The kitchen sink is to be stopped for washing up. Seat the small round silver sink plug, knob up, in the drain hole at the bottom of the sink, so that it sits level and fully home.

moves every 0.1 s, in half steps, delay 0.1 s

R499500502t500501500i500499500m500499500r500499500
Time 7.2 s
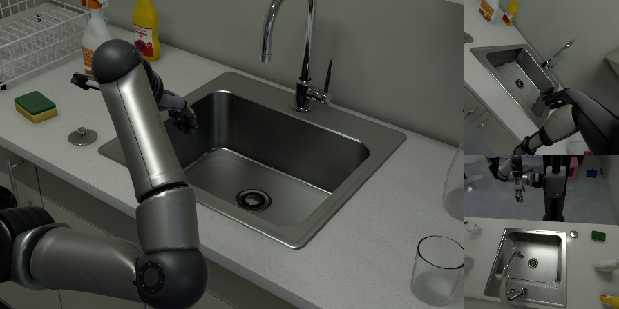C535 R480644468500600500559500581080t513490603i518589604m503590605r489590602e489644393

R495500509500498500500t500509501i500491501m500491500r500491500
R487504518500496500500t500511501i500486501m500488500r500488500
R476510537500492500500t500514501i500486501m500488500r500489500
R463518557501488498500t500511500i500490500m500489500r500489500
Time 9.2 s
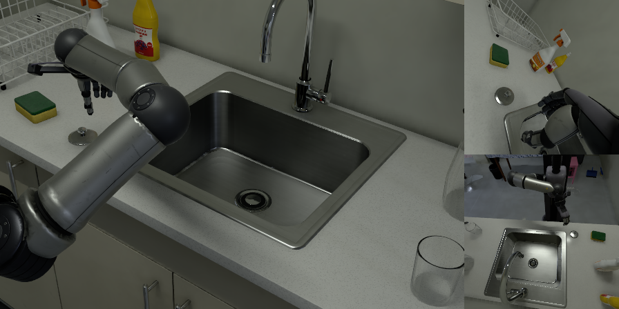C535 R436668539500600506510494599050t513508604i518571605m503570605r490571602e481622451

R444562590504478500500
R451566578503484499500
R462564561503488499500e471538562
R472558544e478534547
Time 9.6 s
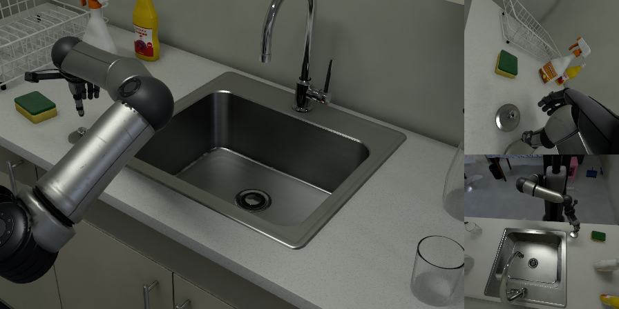C535 R427679555500600507498493600050t513508604i518571605m503570605r490571602e474627466

R481544528e487528531
R489528515
R496514507
hold
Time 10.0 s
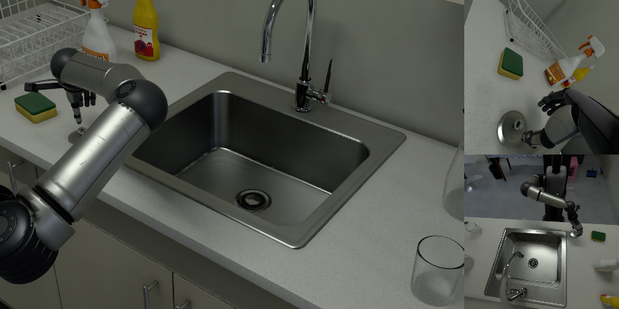C535 R424686560500600508496492600050t513508604i518571605m503570605r490571602e470632473

hold
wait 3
R497498498
hold
hold
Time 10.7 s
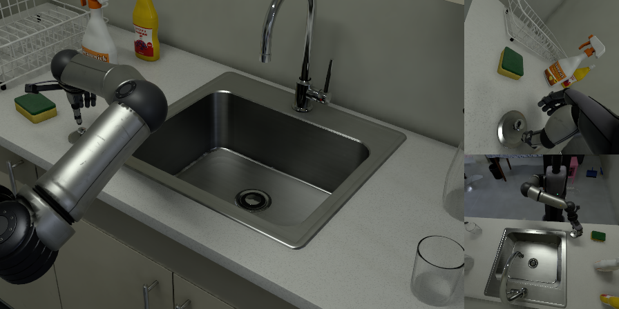C535 R424687560500600508496492600050t513508604i518571605m503570605r490571602e470632473

R497498501
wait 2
R498500499t500501500i500499500r500499500
R499508497t500506500i500495500m500495500r500495500
R498516496
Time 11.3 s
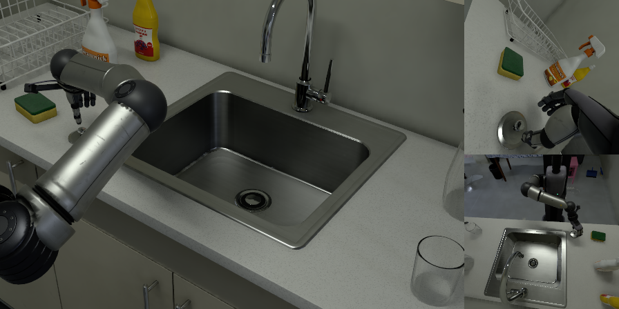C535 R424687560500600508496492600049t513509604i518570605m503570605r490571602e470632474

R498530496i500495500m500495500r500495500
R496540495500502500500t500504500i500495500m500495500r500495500
R496542495t500504500i500495500m500495500r500495500
R496538495t500504500i500495500m500496500r500495500
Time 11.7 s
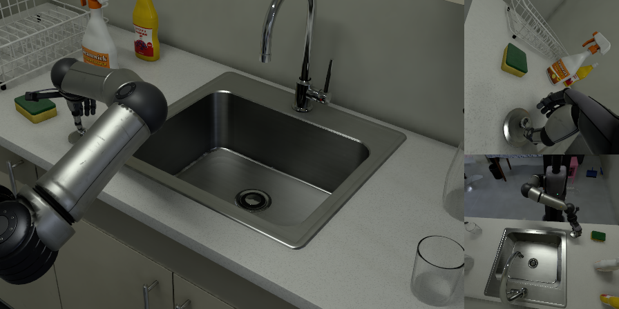C535 R424692559500600508496492600036t513515604i518564605m503564605r490564602e470633474

R497526498t500504500i500495500m500496500r500495500
R497518498t500504500i500495500m500496500r500495500
Rt500504500i500494500m500496500r500495500
Rt500504500i500494500m500496500r500495500
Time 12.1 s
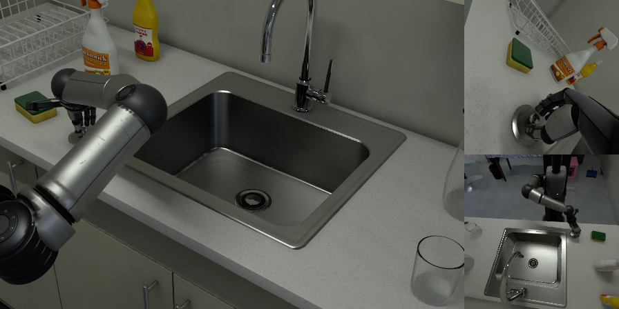C535 R423697559500600508497492600026t513519605i518558605m503559605r490558602e470635475

Rt500504500i500494500m500496500r500495500
Rt500505500i500494500m500496500r500494500
Ri500494500m500496500r500494500
Rt499500500i500499500m500496501r500494500
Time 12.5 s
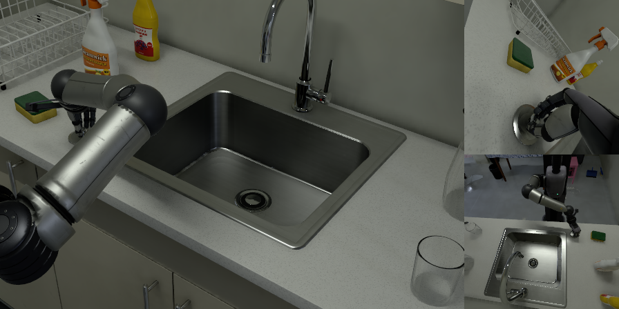C535 R423697559500600508497492600017t513523605i518552606m503554605r490552602e470635475

Ri500500499m500496500r500494500
Rt500503499i500496499m500500499
R498490499t501510498i500492498m500500499
R501478498t501515497i499490498m500499499
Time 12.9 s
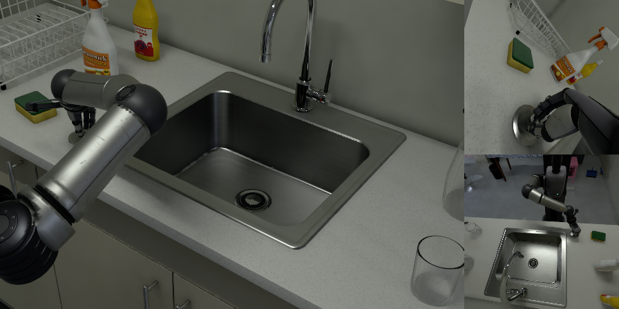C535 R423697559500600508497492600016t513523605i518551606m503552605r490545603e470635475

R510458499t501514496m500497499e510490487
R519446499i499491497
R524450498i499490496m500496498
R524462498
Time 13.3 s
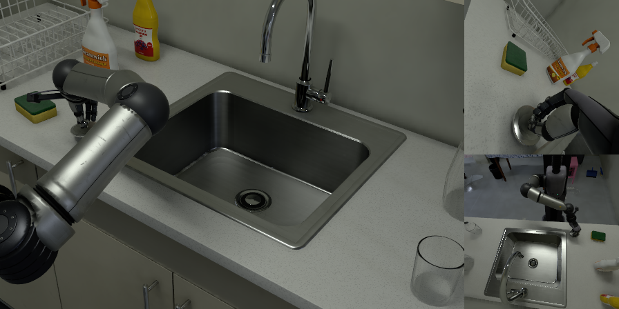C535 R425690559500600509497491600013t512525604i518550606m503552605r490545602e471634474

R516478500
R507490500t502513496i500490497
Rm501497499
Rt502514496
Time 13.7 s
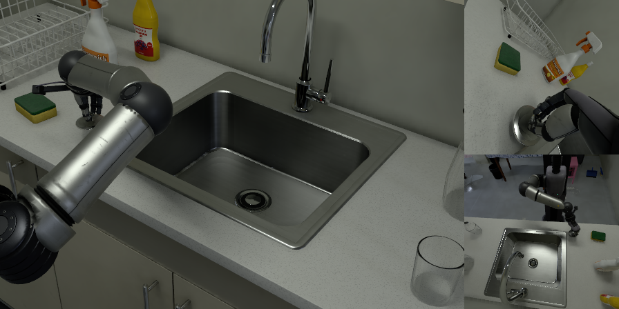C535 R428687559500600508497492600013t512525604i518550606m503552605r490545602e473632471

hold
R500498500t503514496i499489496m500496499
R512498500500502500500t503515496
R528500500500506500500
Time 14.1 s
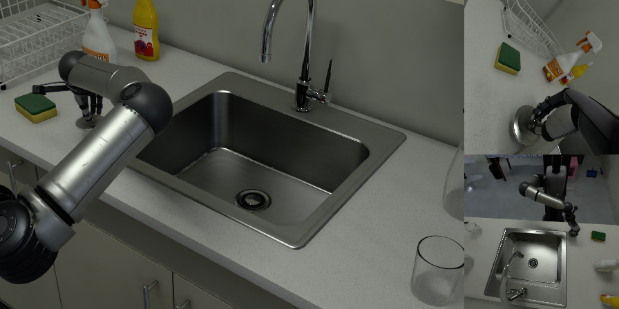C535 R428687559500600508497492600013t512525604i519550606m504552605r490545602e473632471

R557500501502512501500
R584500502502518501500t502516495e528508475
R610500501500524500500i498488496m500496498e536512470
R624502502500528500500e534512469
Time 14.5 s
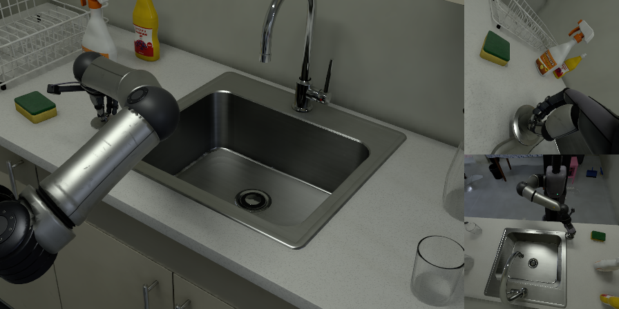C535 R439687559500600509505491599013t513525605i519550606m503552605r490545602e476632468

R631502501500530500500e531512470
R633504501501530498500e529512470
R633508501501530498500e525518480
R633516501498530499500e523522483
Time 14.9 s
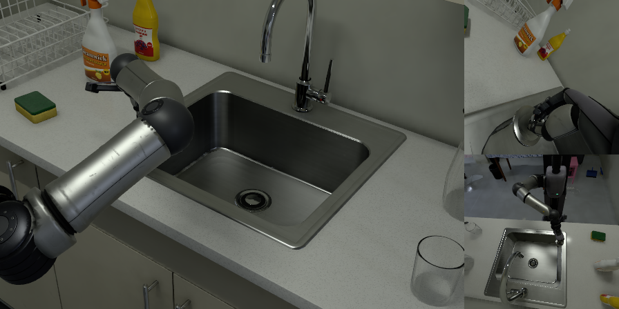C535 R462688559501600509522491597013t513525605i517550606m503552605r490545602e481635463

R629528500500530500500e519526490
R625542500500530500500e516530496
R617556500501530498500e512536503
R613568500501530498500e509542508
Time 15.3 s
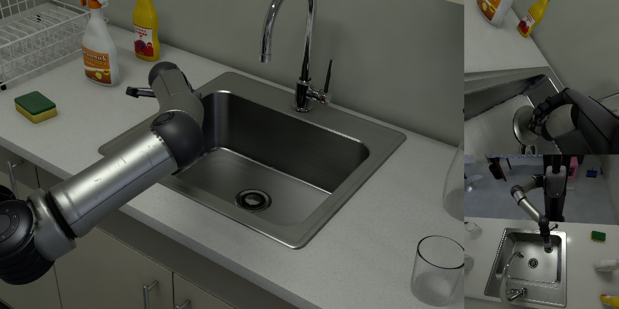C535 R485693560503600508540491591013t513525605i517550606m503552605r490545602e485639461

R607580499501530498500e506548513
R600586498500530500500
R596590497500530500500
R591592499501530498500
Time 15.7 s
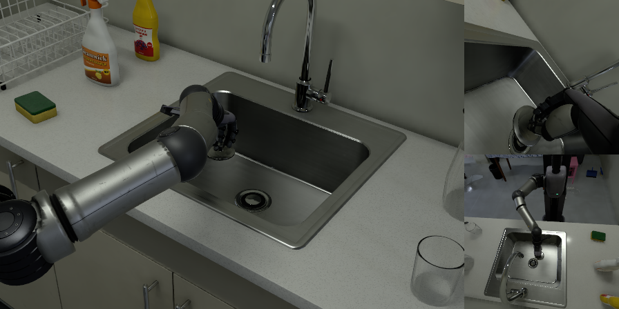C535 R505708559504600507555492583013t513525605i517550606m503552605r490545602e487647463

R582592498501526498500
R570590499501518498500
R551580499
R533566498501504498500
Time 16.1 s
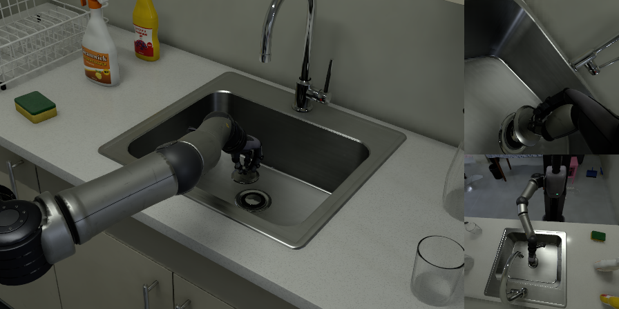C535 R519724559505600507567492574013t513525605i517550606m503552605r490545602e484658468

R516544500
R507526500
hold
R498504499
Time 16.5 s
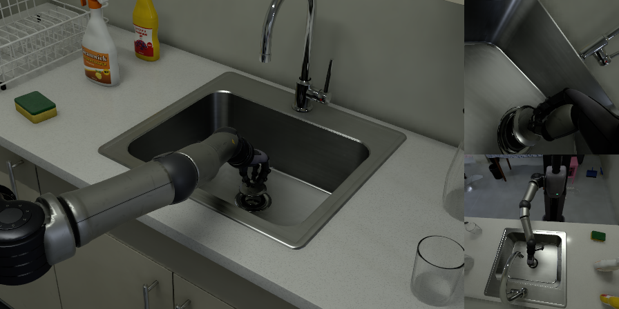C535 R523732559506600507567491573013t513525605i517550606m503552605r490545602e482666471

hold
hold
hold
R498504499
R499512497
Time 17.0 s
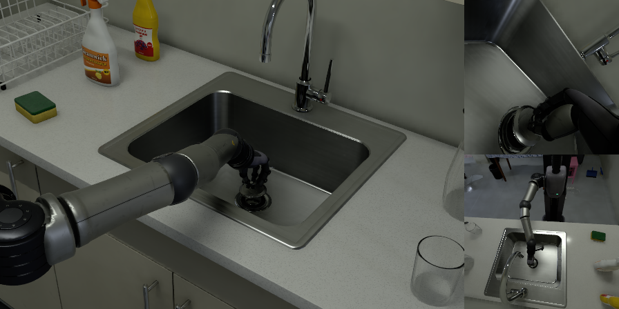C535 R523733559506600507567491573013t513525605i517550606m503552605r490545602e482666471

R500520496498502499500
R500524496
R498524496
R498520496
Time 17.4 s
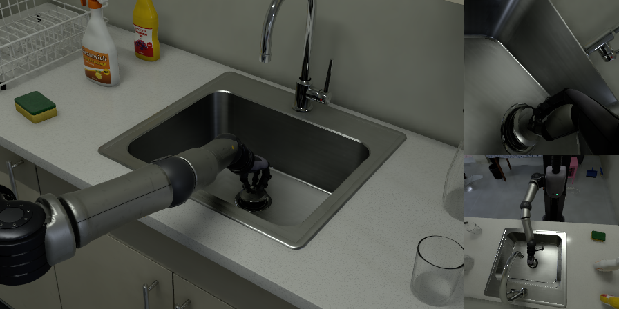C535 R523737558506600506568491573013t513525605i517550606m503552605r490545602e481668472

R498516499
R498512499
R498510499
R498504499
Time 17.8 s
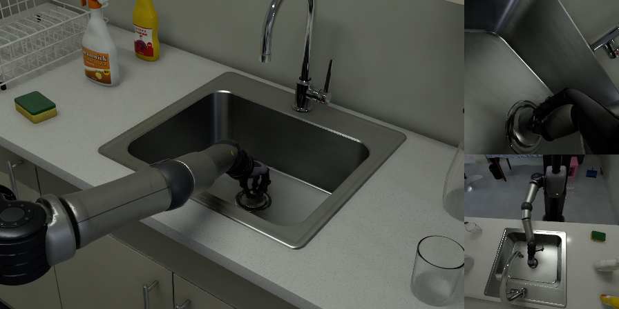C535 R523740558506600506568491573013t513525605i517550606m503552605r490545602e480670472

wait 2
Rt501508498i500493498m500498500
R498500499t501500500i500500501m500499500
Rt500498500i500502500m500502500r500502500
Rt500497500i499503500m500503500r500503500
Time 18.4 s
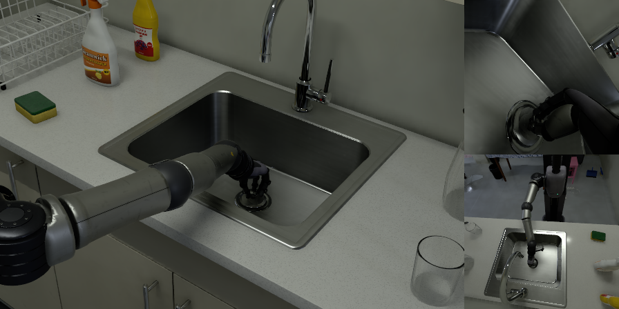C535 R523740558506600507568491573015t513524605i518551607m503552605r490545602e480671473

Rt500496500i500506500m500504500r500505500
R498494499t500493500i500513499m500508500r500510500
R498484499t500486500i500516498m500514500r500518500e507496492
R498468499i500514498m500514500r500521500
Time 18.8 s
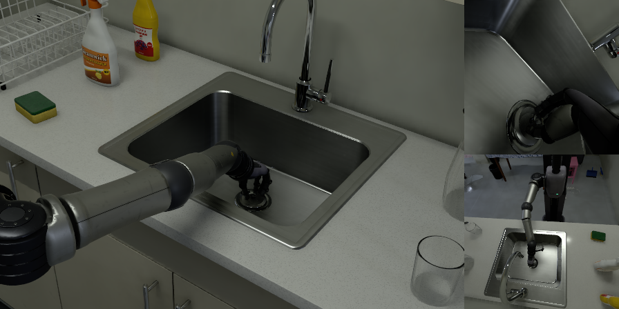C535 R523740558506600506568491573028t513518605i517560607m503558605r490552602e480671473

R495444497
R491418495
R488396484
R482382476e534416453
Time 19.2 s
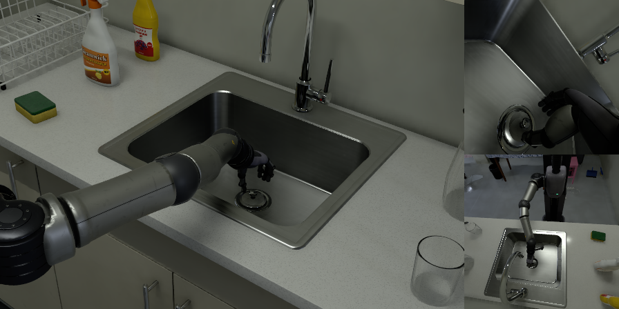C535 R523730558506600507568491573050t513508605i517571605m503570605r490571602e483665470

R473376463m501500500e535416439
R466380455i500499500
R463388451
R464402454
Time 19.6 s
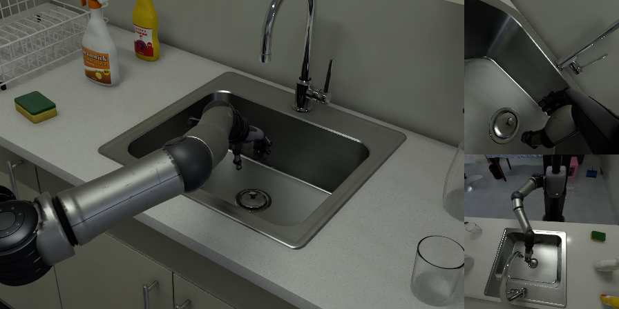C535 R519709551507600507568491573050t513508605i517571605m504571605r490571602e489650460

R471420462
R477440471
R484460479
R489476487
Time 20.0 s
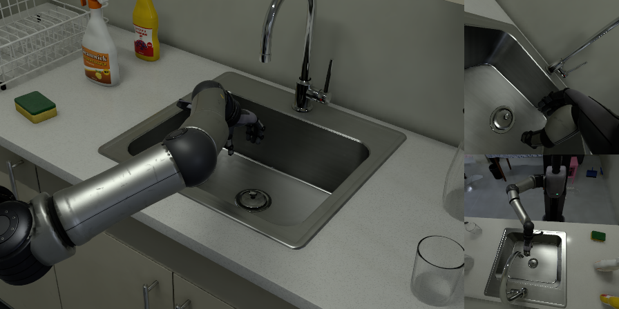C535 R514696545506600507568491573050t513508605i517570605m504571605r490571602e491641451

hold
hold
R497498501
hold
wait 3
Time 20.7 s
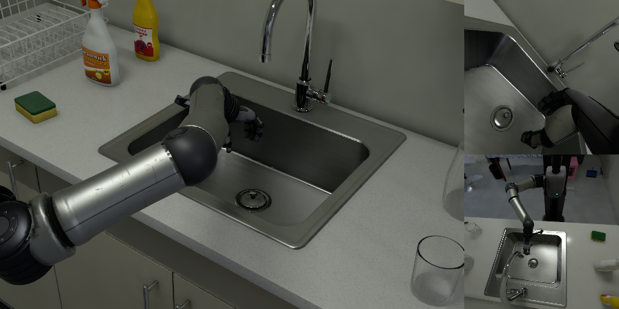C535 R513694544506600506568491573050t513508605i517570605m504571605r490571602e491639449

hold
R496498500
hold
hold
hold
R497498501
Re504508498
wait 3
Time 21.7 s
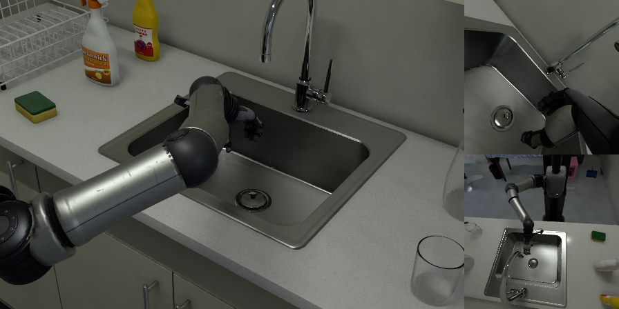C535 R513694544506600506568491573050t513508605i517570605m504571605r490571602e491640449

hold
hold
hold
hold
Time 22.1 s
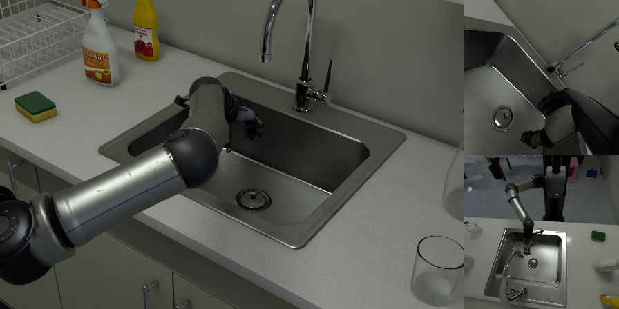C535 R513694544506600506568491573050t513508605i517570605m504571605r490571602e491640449

hold
hold
hold
hold
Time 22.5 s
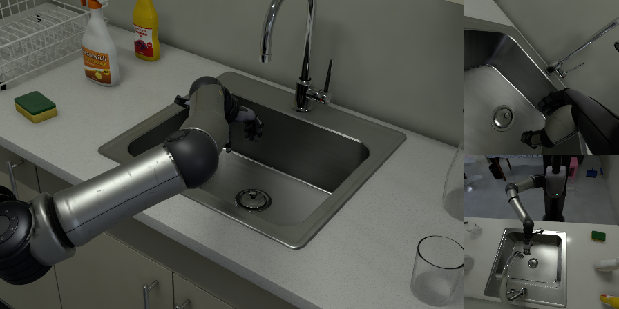C535 R513694544506600506568491573050t513508605i517570605m504571605r490571602e491640449

done
